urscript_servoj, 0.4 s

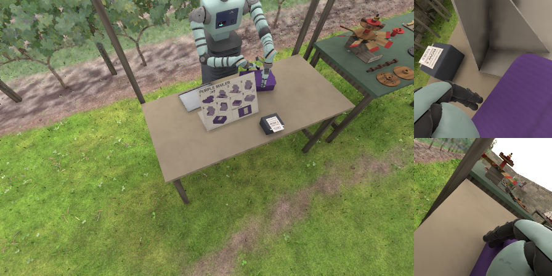R joints 45 13 -40 86 84 -73 -6, 445 93 838, -9 24 -97, 22 95 21, 81, tips 13 -11 103, 17 89 104, 4 90 105. L joints 78 10 -25 40 67 -99 34, 646 54 922, -29 13 -95, -86 40 32, 81, tips 13 10 103, 18 -89 104, 4 -89 106. Torso joints 247. Base. Camera 1569 -717 1964, -50 17 -85, 37 93 -3
servoj([0.7922, 0.2302, -0.7013, 1.4982, 1.4613, -1.2723, -0.1080]) # right
rq_move(0) # right
set_thumb([0.013, -0.011, 0.103]) # right
set_index([0.017, 0.089, 0.104]) # right
set_middle([0.004, 0.090, 0.105]) # right
servoj([1.3598, 0.1777, -0.4286, 0.6967, 1.1719, -1.7287, 0.5911]) # left
rq_move(0) # left
set_thumb([0.013, 0.010, 0.103]) # left
set_index([0.018, -0.089, 0.104]) # left
set_middle([0.004, -0.089, 0.106]) # left
set_torso([0.247])
set_base([0.000, 0.000, 0.0000])

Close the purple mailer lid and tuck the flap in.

servoj([0.7978, 0.2300, -0.6971, 1.4846, 1.4695, -1.2717, -0.1194]) # right
set_thumb([0.013, -0.010, 0.104]) # right
servoj([1.3037, 0.1833, -0.4428, 0.7544, 1.1426, -1.6891, 0.5927]) # left
set_index([0.018, -0.090, 0.104]) # left
set_middle([0.004, -0.088, 0.106]) # left
set_base([0.000, 0.000, -0.0003])
